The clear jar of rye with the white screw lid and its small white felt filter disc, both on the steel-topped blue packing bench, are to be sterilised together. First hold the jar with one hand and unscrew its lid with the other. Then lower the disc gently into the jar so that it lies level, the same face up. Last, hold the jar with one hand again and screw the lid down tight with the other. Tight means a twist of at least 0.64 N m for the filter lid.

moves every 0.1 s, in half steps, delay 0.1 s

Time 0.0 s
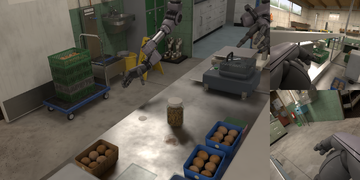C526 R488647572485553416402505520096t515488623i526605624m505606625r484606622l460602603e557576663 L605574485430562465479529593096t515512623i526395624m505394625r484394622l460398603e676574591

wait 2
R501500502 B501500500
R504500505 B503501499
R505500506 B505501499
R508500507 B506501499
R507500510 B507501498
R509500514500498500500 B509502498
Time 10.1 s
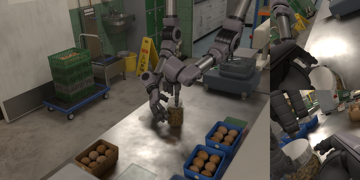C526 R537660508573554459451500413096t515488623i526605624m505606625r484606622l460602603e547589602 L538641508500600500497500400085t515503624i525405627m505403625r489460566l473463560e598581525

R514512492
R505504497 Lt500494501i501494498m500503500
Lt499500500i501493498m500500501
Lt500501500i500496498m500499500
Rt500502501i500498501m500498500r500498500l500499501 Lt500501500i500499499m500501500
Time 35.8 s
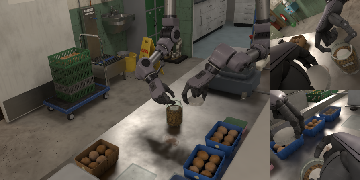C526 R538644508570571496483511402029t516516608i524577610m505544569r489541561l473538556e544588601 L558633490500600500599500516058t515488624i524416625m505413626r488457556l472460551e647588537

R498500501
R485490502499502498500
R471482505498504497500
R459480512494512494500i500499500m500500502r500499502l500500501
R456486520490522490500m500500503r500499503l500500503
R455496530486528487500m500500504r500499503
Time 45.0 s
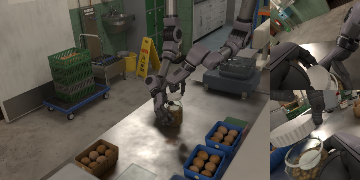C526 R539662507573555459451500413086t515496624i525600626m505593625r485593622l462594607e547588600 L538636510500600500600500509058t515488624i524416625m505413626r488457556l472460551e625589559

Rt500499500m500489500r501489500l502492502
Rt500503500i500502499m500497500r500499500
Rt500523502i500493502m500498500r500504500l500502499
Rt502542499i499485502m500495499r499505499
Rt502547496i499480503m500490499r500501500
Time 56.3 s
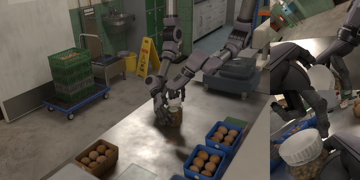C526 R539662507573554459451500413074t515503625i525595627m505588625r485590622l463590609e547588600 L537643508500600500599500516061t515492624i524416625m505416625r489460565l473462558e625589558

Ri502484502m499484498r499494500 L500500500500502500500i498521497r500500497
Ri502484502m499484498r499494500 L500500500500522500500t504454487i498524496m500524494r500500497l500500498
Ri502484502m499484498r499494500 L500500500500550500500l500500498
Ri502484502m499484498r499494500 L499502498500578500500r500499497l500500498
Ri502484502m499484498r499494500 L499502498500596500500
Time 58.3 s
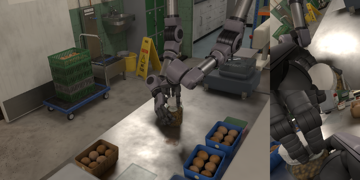C526 R539662507572555457449499414076t518500625i525594627m505589625r485590622l463590609e548588601 L537643509500600500522500402062t525494625i524416625m505418625r488457556l472460550e603583527

Rt501502501i500498500m500502500r500502500l500502499 Li500499500m500499500
Rt501502501i500499500m500503500r500503500l499503499 L502500499498500501500t500501500i500498500m500498500
Rt500497501i501506499m500507500r499507500l498507497 L502486499498494501500t498504499i501494500m500494500r500501502l500501502
Rt498491499i501510498m500513500r499513500l498509496 L502466499500488500500t493507500i501492500m500490500r500501505l500501504
R490492506t498490497i501510497m500514500r499512499l498507497 L508444491500478500500t492507500i501490500m500489500r500502506l500501504
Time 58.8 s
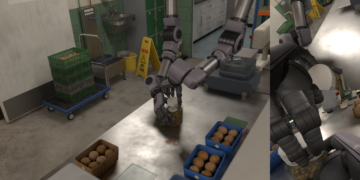C526 R539662507573554459451500413088t518494625i525599626m505595625r485596622l462593608e547588600 L537641508500600500525500403070t524496624i524410625m505413625r488458557l472461552e604584528

R474480515t498492497i501508497l499507497 L523430480500472500500t493507500i501490500m500490500r500502506l500501505
R455468526t498496499i500504499l499507497 L537430468500468500500t496507500m500491500r500501505l500501504
R439456534t499500500i500501500r500501500 L548438459502466499500t498509499i501494499m500490500l500501504
R431446537 L543456462502472499500t499507499i500495499
R432442538 L533470472500482500500r500500501
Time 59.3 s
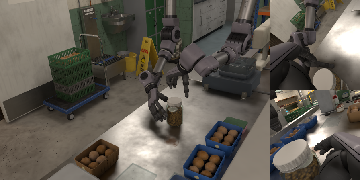C526 R528654513573555459451500413096t515486622i526606624m505607625r484606621l460602603e544590610 L545625501500600500549500413096t516510624i526397625m505396625r489460565l473462558e616587525

R436440536 L515484487500490500500
R437440535
R450450529
R463464521
R483482510
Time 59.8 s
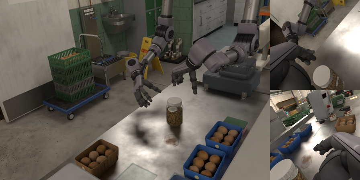C526 R513640522573555459451500413096t515487623i526604625m505607625r484606622l460602603e537589620 L548622499500600500555500416096t515512623i526394624m505394625r489460566l473462559e619587524

hold
hold
hold
hold
hold
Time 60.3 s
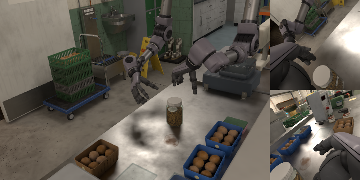C526 R511638523573554459451500413096t515487623i526604625m505607625r484606622l460602603e536589621 L548622499500600500555500416096t515512623i526394624m505394625r489460566l473462559e619587524

hold
hold
hold
hold
hold
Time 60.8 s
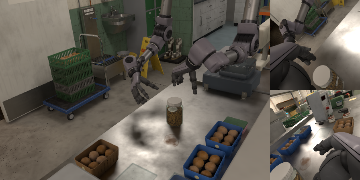C526 R512639523573554459451500413096t515487623i526604625m505607625r484606622l460602603e536589621 L548622499500600500555500416096t515512623i526394624m505394625r489460566l473462559e619587524

done
